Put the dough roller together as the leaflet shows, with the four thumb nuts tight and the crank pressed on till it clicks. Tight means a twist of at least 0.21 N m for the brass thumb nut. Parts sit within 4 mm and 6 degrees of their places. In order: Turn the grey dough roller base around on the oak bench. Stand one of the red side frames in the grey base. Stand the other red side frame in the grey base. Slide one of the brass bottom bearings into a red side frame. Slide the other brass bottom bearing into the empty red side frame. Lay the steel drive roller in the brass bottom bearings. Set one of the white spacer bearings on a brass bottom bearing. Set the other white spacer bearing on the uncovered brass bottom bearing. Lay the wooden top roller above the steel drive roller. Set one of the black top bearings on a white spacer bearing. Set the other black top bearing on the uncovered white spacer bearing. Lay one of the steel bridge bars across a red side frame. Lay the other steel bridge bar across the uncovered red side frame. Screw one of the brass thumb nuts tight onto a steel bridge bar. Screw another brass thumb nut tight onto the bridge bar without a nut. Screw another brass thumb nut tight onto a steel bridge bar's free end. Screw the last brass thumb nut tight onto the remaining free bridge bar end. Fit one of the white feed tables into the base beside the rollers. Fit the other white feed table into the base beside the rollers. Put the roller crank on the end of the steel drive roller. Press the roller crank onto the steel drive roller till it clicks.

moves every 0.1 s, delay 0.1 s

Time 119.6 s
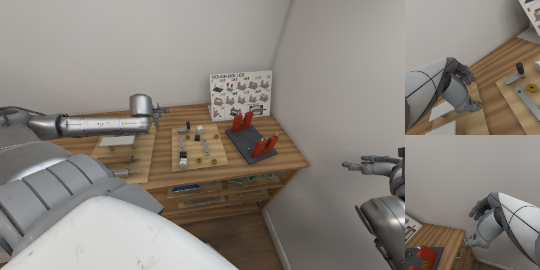C547 R614596307488570570599501516050t513518634i525584635m506584636r489584632e618621206 L432630390498599512518513402052t513483634i525415636m506415636r489415631e366566303 E536547

L455511471
L461513462501501501500e481506444
L466515455501502500500e485506442
L468516452e488506439
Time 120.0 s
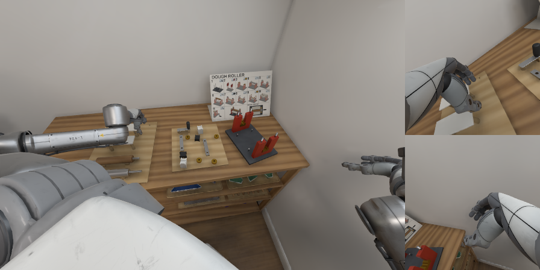C547 R614596307488570570599501516050t513518634i525584635m506584636r489584632e618621207 L416634380498599514515514402052t513483634i525415636m506415636r489415631e360567287 E536547

L469516452501501500500e494514434
L470515452501501501500e500520430
L469516452501502501500e507524425
L469516452e513522424
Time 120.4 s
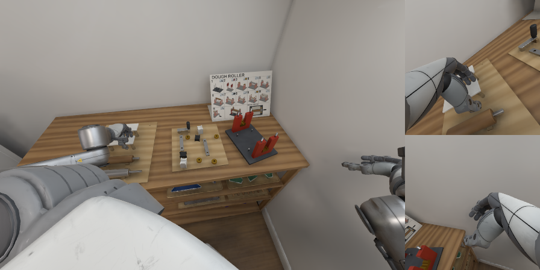C547 R614596307488570570599501516050t513518634i525584635m506584636r489584632e618621207 L402641359498599516513516402052t513483634i525415636m506415636r489415631e358575251 E536547

L470515453501501500500e517515429
L470515453501501500500e519506435
L474513459e522509443
L479511467500501500500e526517452
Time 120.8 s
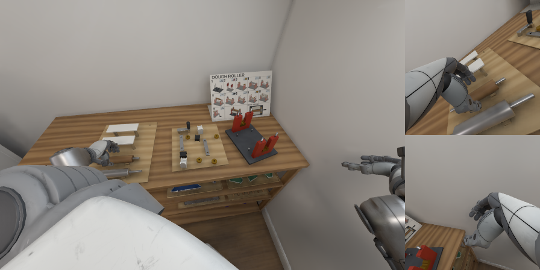C547 R614596307488571570599501516050t513518634i525584635m506584636r489584632e618621207 L389648340498598517510517402052t513483634i525415636m506415636r489415631e366579224 E536547

L488506481e519516471
Le507506489
L500500499500500500500
L500500500
